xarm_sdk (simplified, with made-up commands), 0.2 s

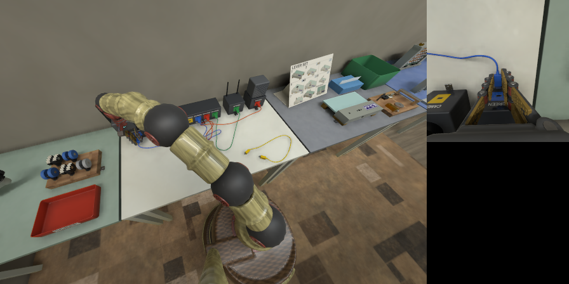R 589 506 56, 0 -1 -100, -11 99 -1, 18. Base. Camera 46 182 746, 53 -12 -84, -22 -98 1
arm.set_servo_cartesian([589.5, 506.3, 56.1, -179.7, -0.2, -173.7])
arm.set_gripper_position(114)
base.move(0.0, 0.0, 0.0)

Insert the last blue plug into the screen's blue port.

arm.set_servo_cartesian([598.0, 507.8, 55.9, -179.6, -0.3, -173.3])
arm.set_gripper_position(54)
